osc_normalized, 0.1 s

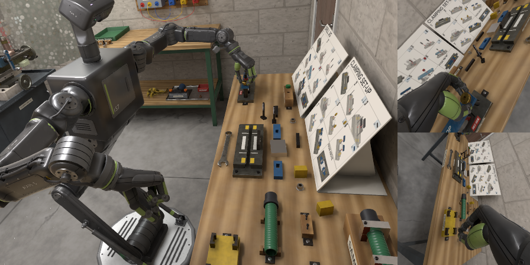R 452 -449 202, 35 -20 -91, 40 91 -4, 0, tips 14 37 123, 18 48 125, 6 44 68, -10 41 60, -22 40 55. L 442 464 98, -1 0 -100, -95 31 1, 25, tips 17 -27 124, 25 -67 125, 6 -68 125, -10 -40 60, -22 -40 54. Base. Camera 748 -837 703, -34 77 -54, 94 33 -12

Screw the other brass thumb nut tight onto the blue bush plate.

[0.000, 0.000, 0.000, 0.000, 0.000, 0.000, 1.00, 0.000, 0.000, 0.000, 0.000, 0.000, 0.000, 0.000, 0.000, 0.000, 0.000, 0.000, 0.000, 0.000, 0.000, 0.000, 0.000, 0.000, 0.000, 0.003, 0.002, 0.243, 0.55, 0.000, 0.000, 0.000, 0.000, 0.000, 0.000, 0.000, 0.000, 0.000, 0.000, 0.000, 0.000, 0.000, 0.000, 0.000, 0.000, 0.000, 0.000]
